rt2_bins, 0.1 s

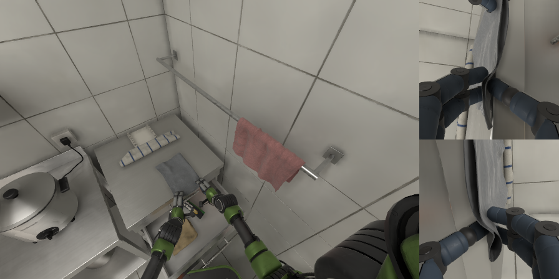R 565 -14 280, 83 53 -17, 15 9 99, 0, tips 0 -6 142, 12 7 144, -12 7 144. L 510 85 281, 98 -13 -14, -15 -8 -99, 0, tips 0 7 142, 12 -9 145, -12 -8 145. Base. Head -8 48. Camera 109 -11 1140, 66 -9 -74, -14 -99 0

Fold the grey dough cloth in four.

0 128 128 127 128 128 128 255 128 128 128 128 128 128 128 127 128 128 128 128 128 128 128 255 128 126 127 128 130 127 128 130 127 128 128 128 128 128
